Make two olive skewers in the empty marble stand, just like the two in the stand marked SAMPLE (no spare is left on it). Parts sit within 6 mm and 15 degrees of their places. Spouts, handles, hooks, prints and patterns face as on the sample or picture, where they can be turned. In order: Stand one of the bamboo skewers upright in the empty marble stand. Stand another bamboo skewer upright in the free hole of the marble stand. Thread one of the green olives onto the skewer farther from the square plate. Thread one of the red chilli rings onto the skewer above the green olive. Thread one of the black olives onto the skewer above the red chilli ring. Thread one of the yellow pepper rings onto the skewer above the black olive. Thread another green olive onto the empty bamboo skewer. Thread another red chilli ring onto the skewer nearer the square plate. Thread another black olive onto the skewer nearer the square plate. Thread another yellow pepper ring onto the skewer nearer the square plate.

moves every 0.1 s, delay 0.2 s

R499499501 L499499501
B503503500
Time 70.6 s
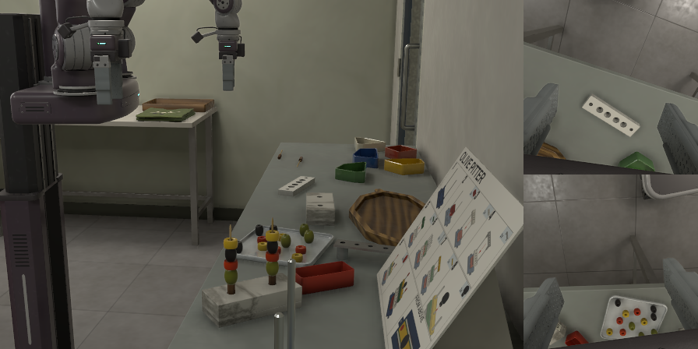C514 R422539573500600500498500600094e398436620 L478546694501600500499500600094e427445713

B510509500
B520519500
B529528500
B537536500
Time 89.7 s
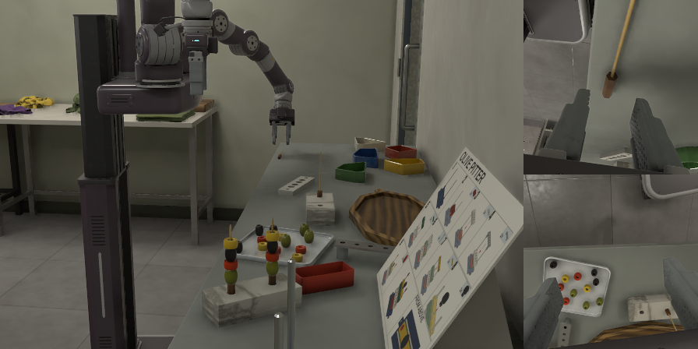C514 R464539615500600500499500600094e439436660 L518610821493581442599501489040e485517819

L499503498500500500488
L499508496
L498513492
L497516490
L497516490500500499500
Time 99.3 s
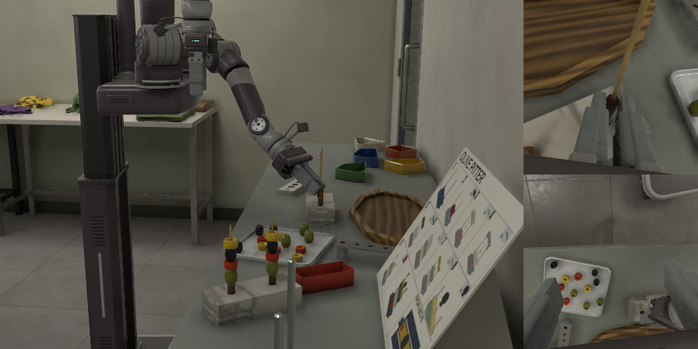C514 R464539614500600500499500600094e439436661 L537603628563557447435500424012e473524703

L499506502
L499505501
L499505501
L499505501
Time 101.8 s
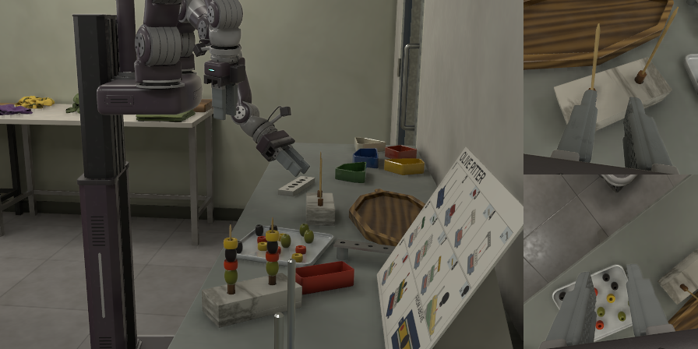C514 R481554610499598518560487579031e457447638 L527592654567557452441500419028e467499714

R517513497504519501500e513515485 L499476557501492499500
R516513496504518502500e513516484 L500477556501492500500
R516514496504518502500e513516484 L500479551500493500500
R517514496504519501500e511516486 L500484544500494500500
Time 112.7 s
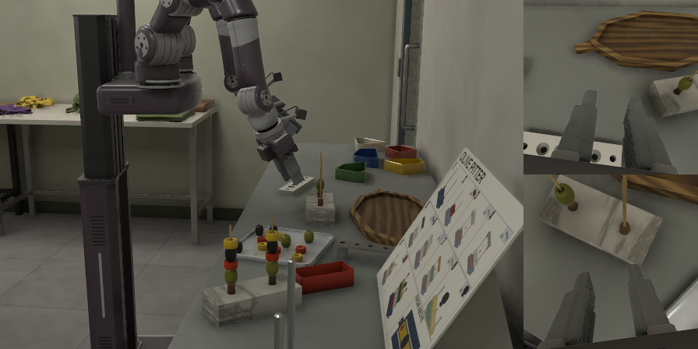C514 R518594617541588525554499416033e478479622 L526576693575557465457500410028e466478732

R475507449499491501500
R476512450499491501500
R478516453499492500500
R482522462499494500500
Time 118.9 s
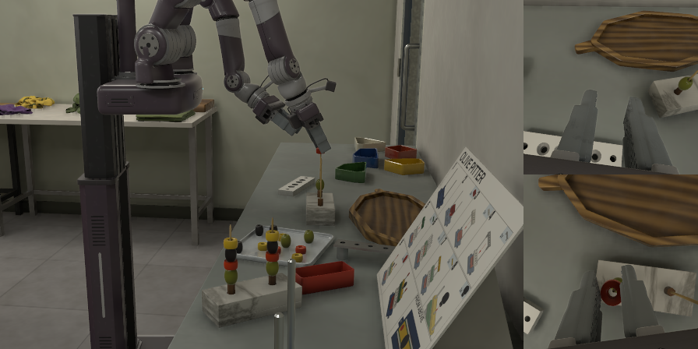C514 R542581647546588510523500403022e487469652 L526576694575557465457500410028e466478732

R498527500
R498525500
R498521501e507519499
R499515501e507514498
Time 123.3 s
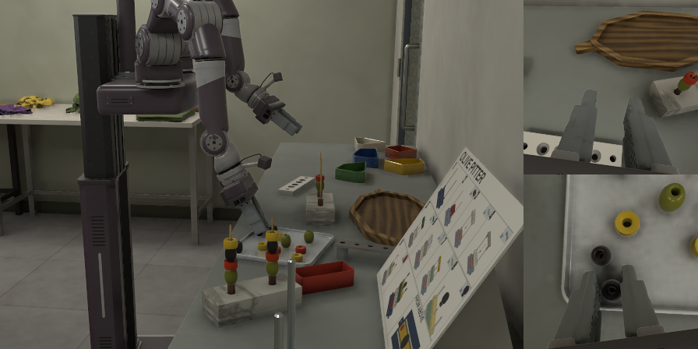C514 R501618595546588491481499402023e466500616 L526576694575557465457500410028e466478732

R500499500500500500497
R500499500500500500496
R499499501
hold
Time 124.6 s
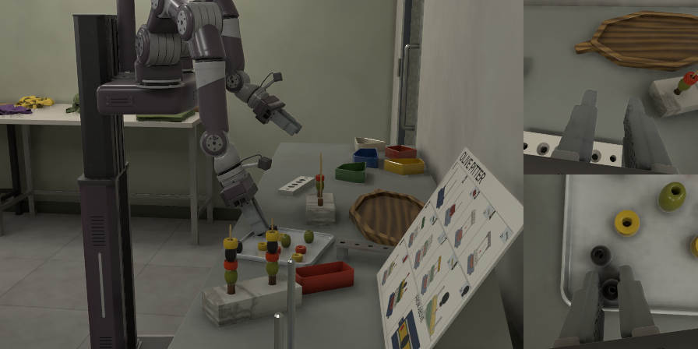C514 R501618595546588491481499402018e466500616 L526576694575557465457500410028e466478732

R502469505500499500500
R505460511500498500500
R510455520500495500500
R515455529500493500500
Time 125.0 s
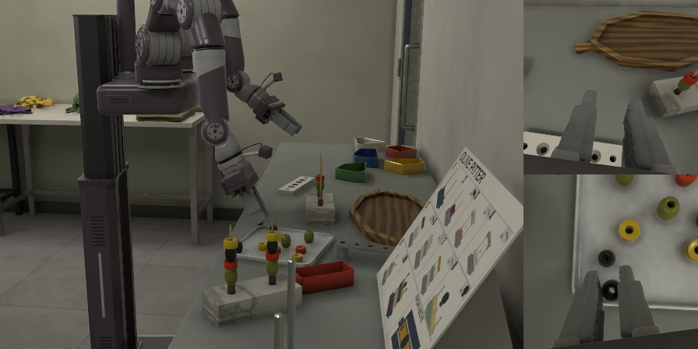C514 R502607597546588491482499402018e465489619 L526576693575557465457500410028e466478732

R519459535501491499500
R521464539501490499500
R523469542501490500500
R524471543501489500500
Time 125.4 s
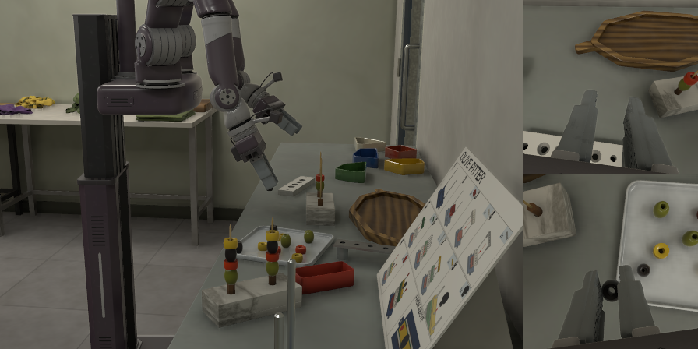C514 R509590610547588496493499400018e468473630 L526576694575557465457500409028e466478732

R525472546501488499500
R526474546500488499500
R528477546500489499500
R530480544501490500500
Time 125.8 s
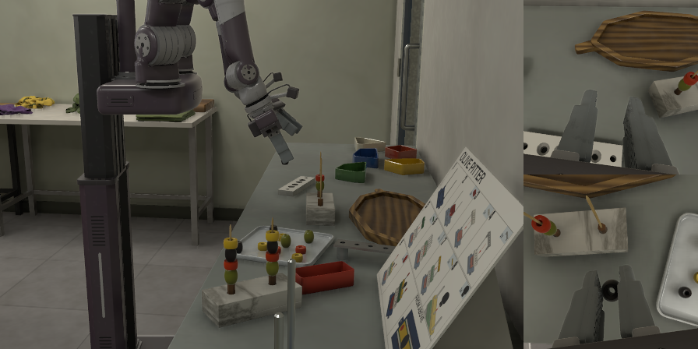C514 R520579627547588502508498400018e472464643 L526576694575557465457500409028e466478732

R530487538501491500500
R527494530501493499500
R521499519501496499500
R513501510
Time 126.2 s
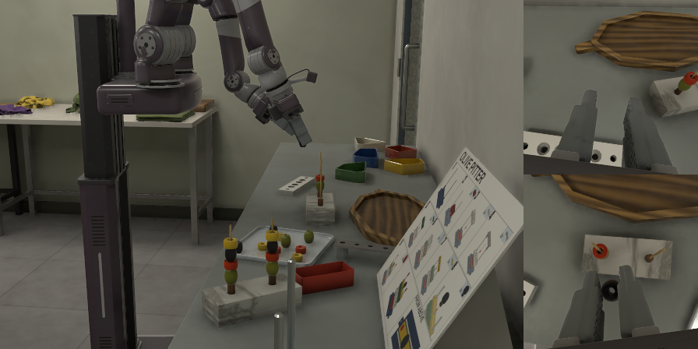C514 R532574642546588509520499402018e478460651 L526576694575557465457500410028e466478732

R506502505
hold
hold
hold
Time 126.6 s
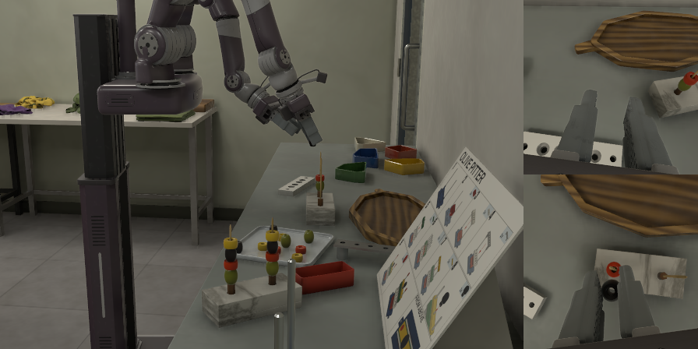C514 R536574645546588510522499402018e480462652 L526576694575557465457500410028e466478732

R504499502
R509501503
R511503504
R510504504
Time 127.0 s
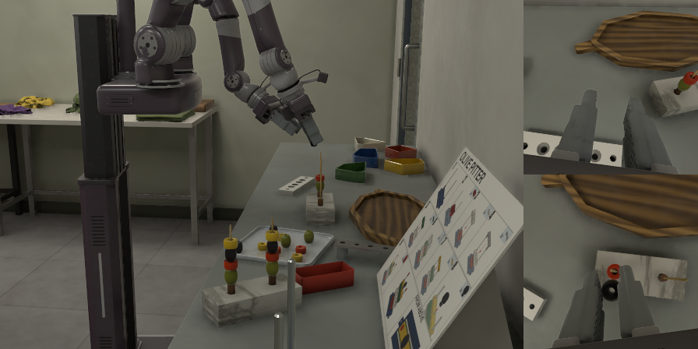C514 R538575645546588510522499402018e482462653 L526576694575557465457500410028e466478732

R506505503
R502508502
R500510501
R499513501
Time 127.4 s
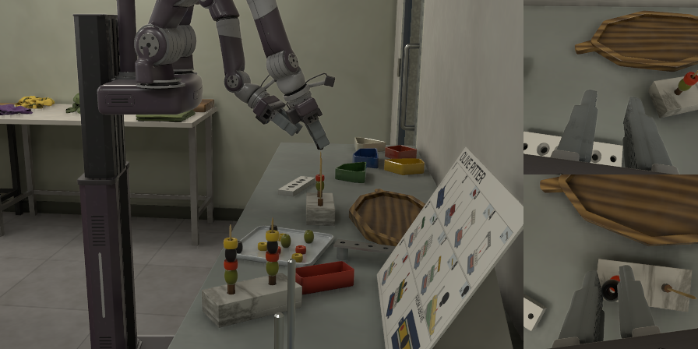C514 R541578646546588510522499402018e484465653 L526576694575557465457500410028e466478732

R499519501e509516497
R499526501
R498529501
R498527501
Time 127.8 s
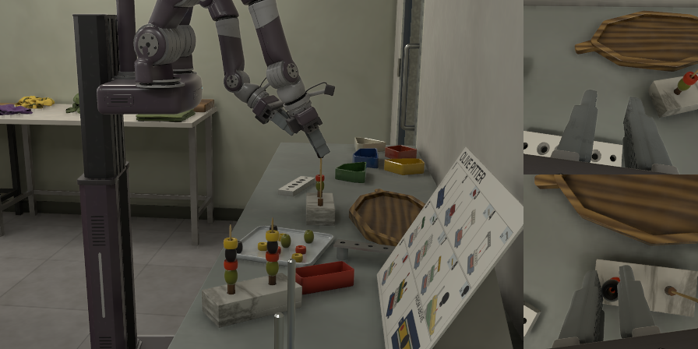C514 R541585646547588510522499402018e488471652 L526576694575557465457500410028e466478732

R498519500
R498512501
R498506501
hold
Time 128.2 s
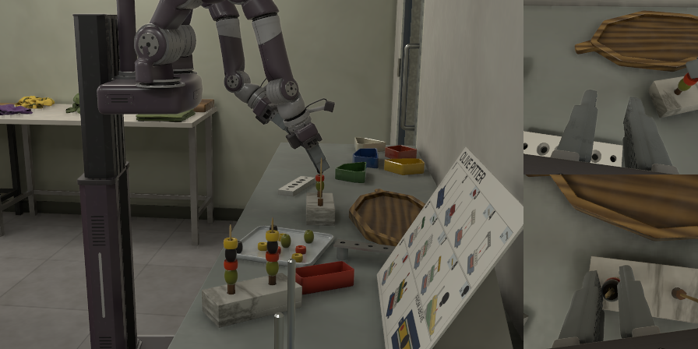C514 R541593646547588510522499402018e489479651 L526576694575557465457500410028e466478732

hold
hold
R499499501500500500515
hold
R498497501
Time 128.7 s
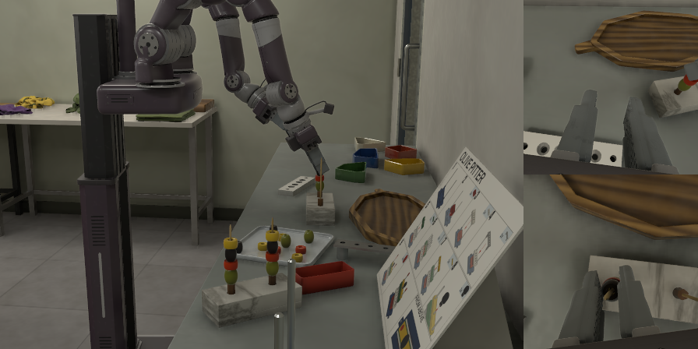C514 R541594646546588510522499402019e490479651 L526576694575557465457500410028e466478732

R496496500
R493495500
R488493498
R478488489500502500500
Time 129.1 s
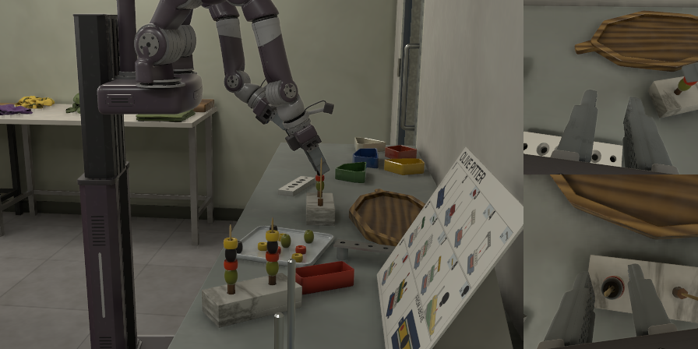C514 R540593646547588510522499402033e489478651 L526576694575557465457500410028e466478732

R469484479500505500500
R465487467500509500500
R467493458499512500500
R471499452499514500500
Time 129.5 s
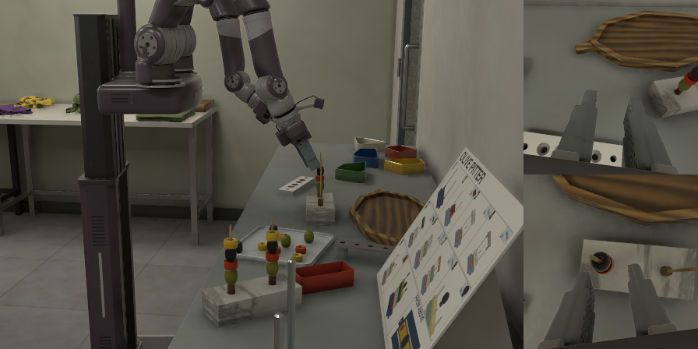C514 R531589640547588508517500401033e480472646 L526576694575557465457500410028e466478732

R475502449500515501500
R478505447500516501500
R480506446499517501500
R480507446499517500500
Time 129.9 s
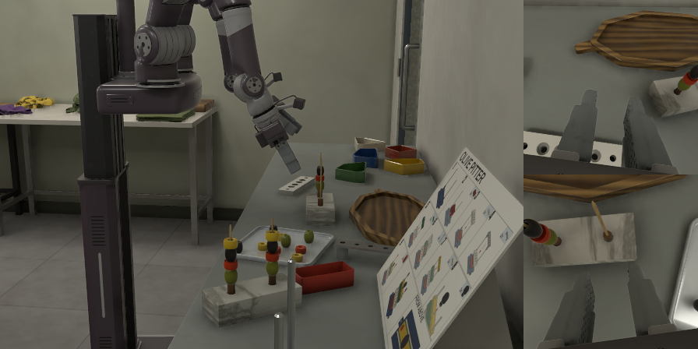C514 R519588620548588499498500400033e473473635 L526576694575557465457500410028e466478732

R481508446499517500500
R481511446499517500500
R482513447499517500500
R482517448499516500500
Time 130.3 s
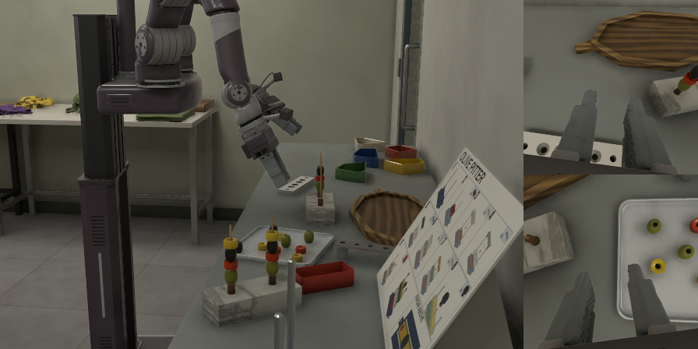C514 R512592597546588488474500403033e469478624 L526576694575557465457500410028e466478732

R483521451499515501500
R486524461499513501500
R490525472499510500500
R494521484
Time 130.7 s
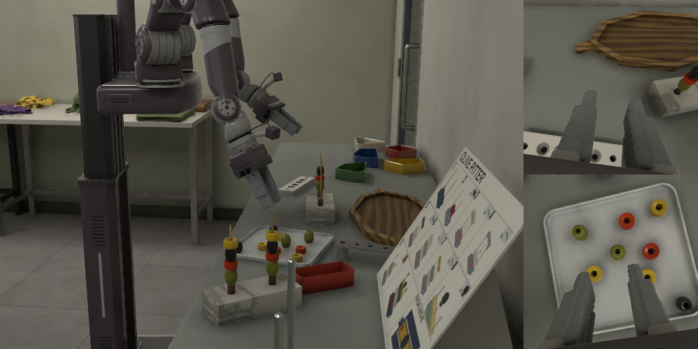C514 R505601577542588478455500411033e466488615 L526576694575557465457500410028e466478732

R497514493499502500500
R499506498
R499501500
hold
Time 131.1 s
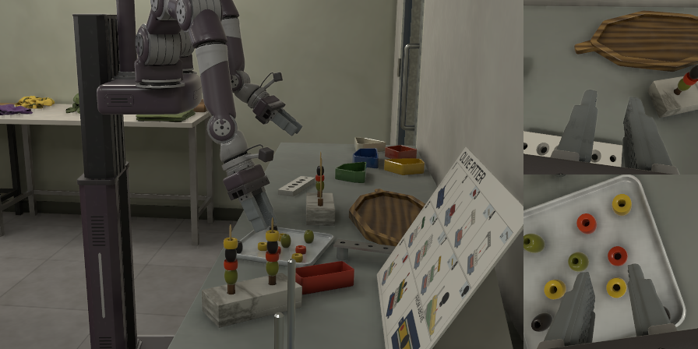C514 R503609571540588475449499414033e466495612 L526576694575557465457500410028e466478732

hold
R499504501
R499510501
R499517501
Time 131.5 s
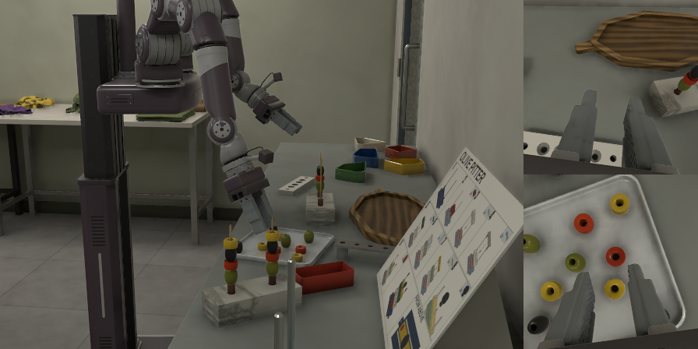C514 R503609571540588475449499414033e466496612 L526576694575557465457500410028e466478732

R499519500500500500497
R499516501500500500496
R499510501
R499504501500500499497
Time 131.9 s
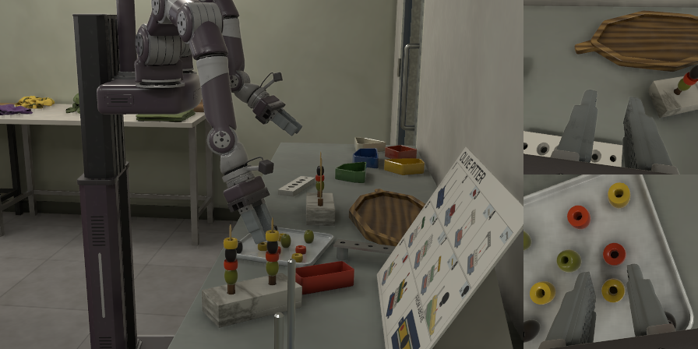C514 R502617571540588475449499414029e466503611 L526576694575557465457500410028e466478732

hold
hold
R499498501499500500497
hold
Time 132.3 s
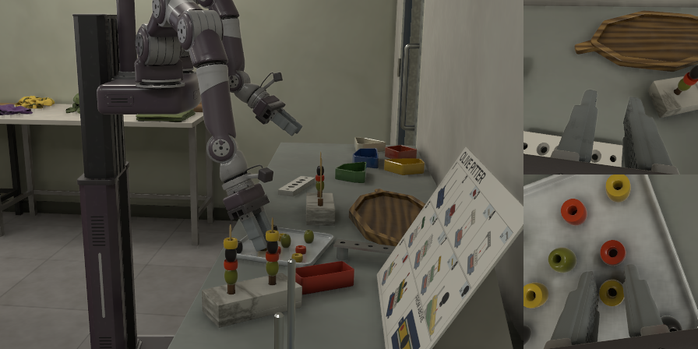C514 R503619571541588476449500414026e466504611 L526576694575557465457500410028e466478732

R499499501500500500500
R499499501500500500497
hold
R499499501500500500496
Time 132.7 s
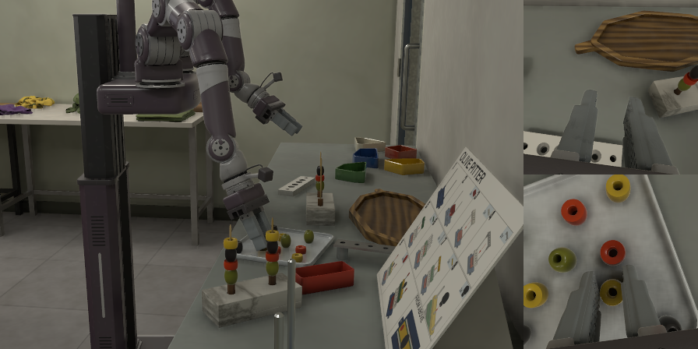C514 R503619571541588475449499414023e466504611 L526576694575557465457500410028e466478732

R499499501500500500509
R499497502500500500497
R499491501500500500496
R500483502500500500509
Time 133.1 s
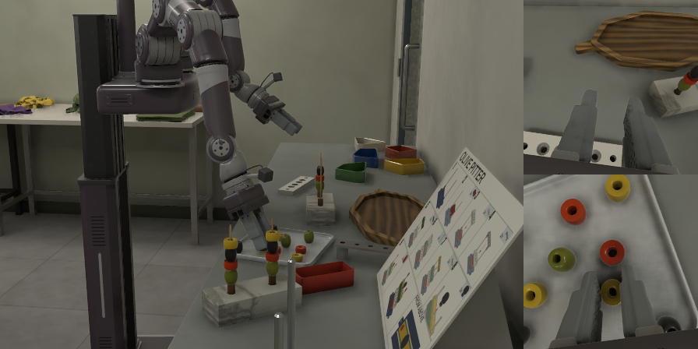C514 R502619571540588475449499414022e466504611 L526576694575557465457500410028e466478732

R502469508500498500497
R505458517500495500500
R509456528500492500509
R513458539500489500500
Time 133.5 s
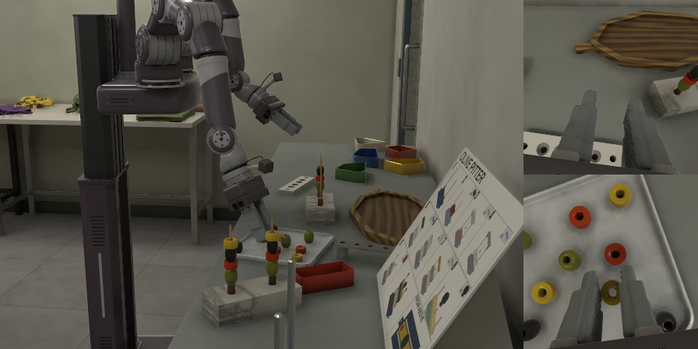C514 R503609572541588476450499413021e466493614 L526576693575557465457500410028e466478732

R516463546500486500500
R517469549501485500500
R517473552501484500500
R518475553501484500500
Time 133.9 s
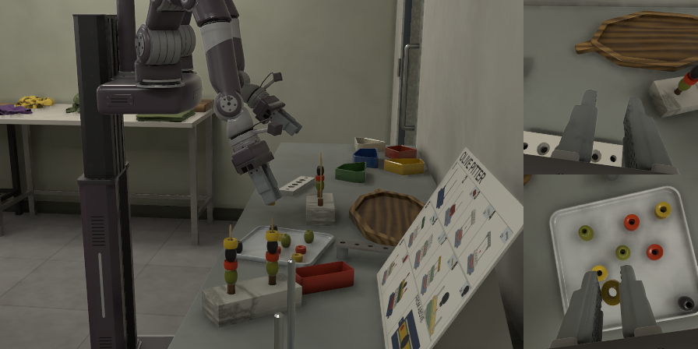C514 R509593588544588481465498406021e468478624 L526576694575557465457500409028e466478732

R518477555501484500500
R519478556501483500500
R519480555501483499500
R521481555501483499500
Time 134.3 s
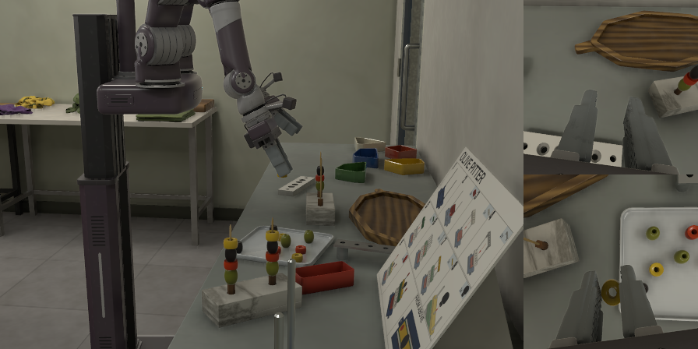C514 R517583609546588492486498401021e471468636 L526576694575557465457500410028e466478732

R522482555501484500500
R524484554501484500500
R524490547501486500500
R523495538501489500500
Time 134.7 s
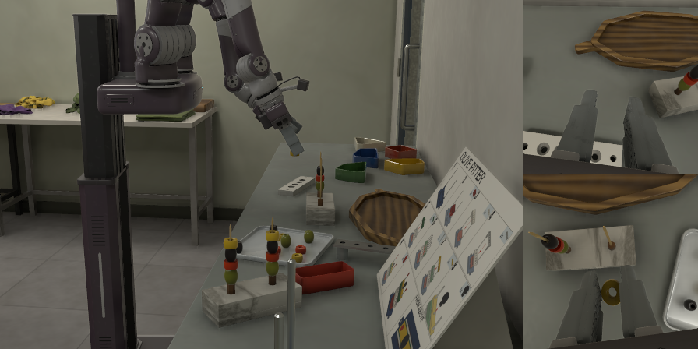C514 R526575631547588502509498400021e474461648 L526576694575557465457500410028e466478732

R519500525501494500500
R513502514501497499500
R506501506
hold
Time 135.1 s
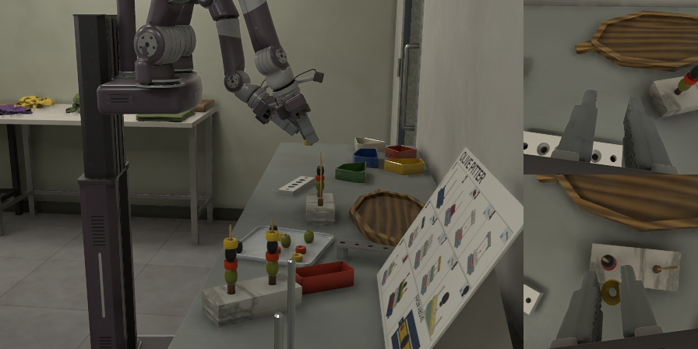C514 R535574644546588509521499402021e480462652 L526576694575557465457500410028e466478732

R499499502
hold
R500499501
R504500502
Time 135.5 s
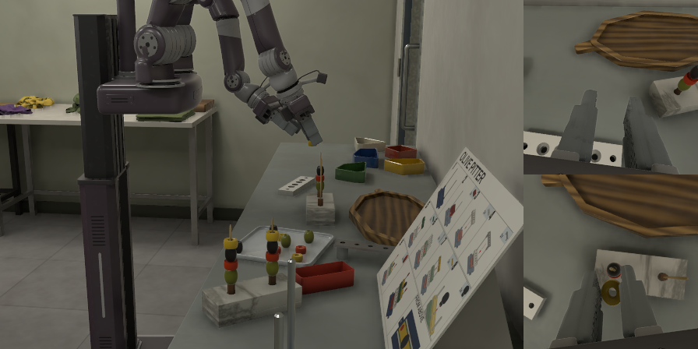C514 R536575645547588510522499402021e480462653 L526576694575557465457500410028e466478732

R509501503
R511503504
R511505504
R507507503
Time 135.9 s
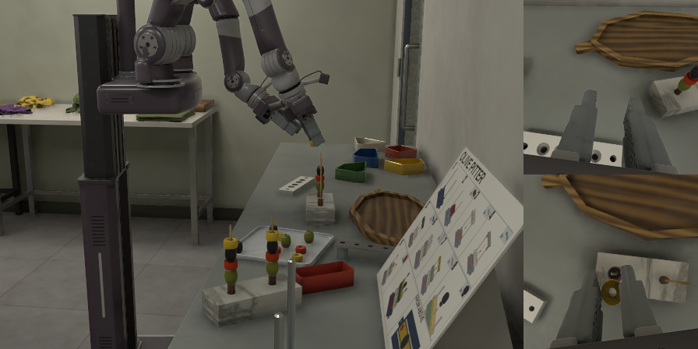C514 R539576646546588510522500402021e483464653 L526576694575557465457500410028e466478732

R503508502
R499511502
R498513501
R499517501e510514497 Le499500500
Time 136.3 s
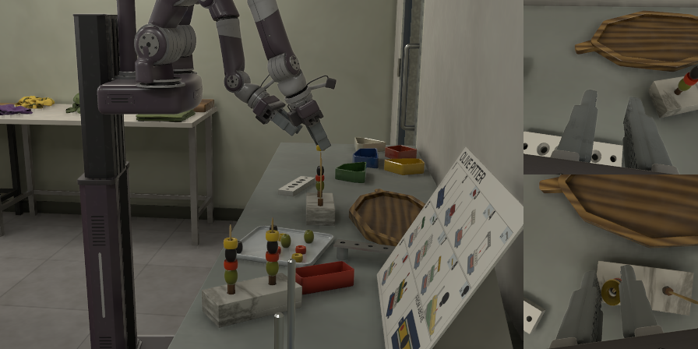C514 R542579646546588510522500402021e485467653 L526576694575557465457500410028e466478732

R499520501
R499517501
R498511501
R498503501
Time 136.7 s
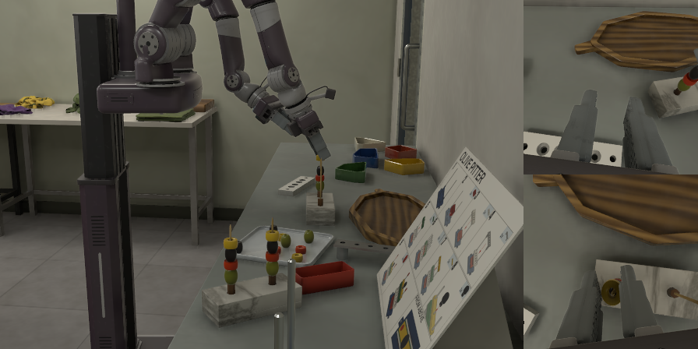C514 R542587647546588510522500403021e488474652 L526576694575557465457500410028e466478732

R498501501
L499499501
hold
R500500501500500501511
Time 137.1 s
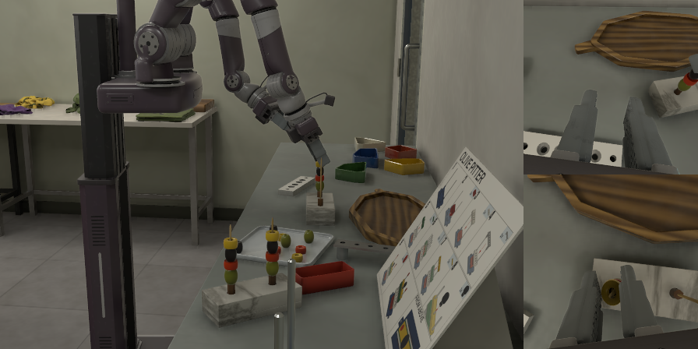C514 R541589646547588510522499402021e488475652 L526576694575557465457500410028e466478732

R499499501
hold
R497496501500500499500
R496496501
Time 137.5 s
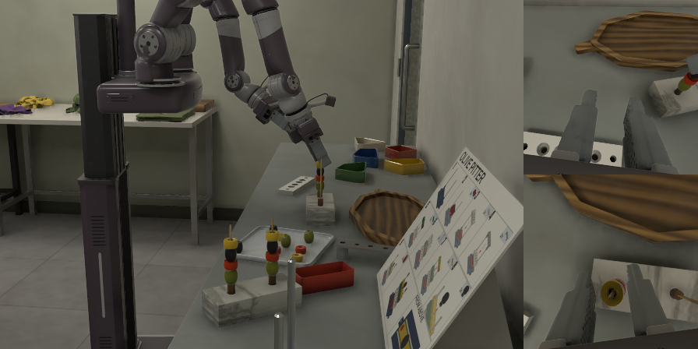C514 R542589646546588510522500402032e489475652 L527576694575557465457500410028e466478732

R493495500
R489493497
R480488489
R472485479500502500500
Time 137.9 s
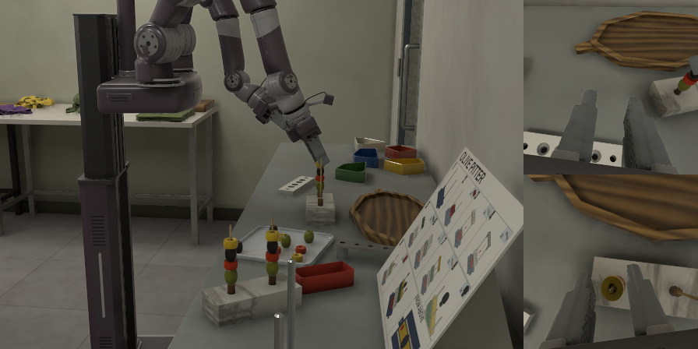C514 R540588646547588510522500402032e487473651 L526576694575557465457500410028e466478732

R473489465500503500500
R479497454499504500500
R487504448499505501500
R494508446500506501500
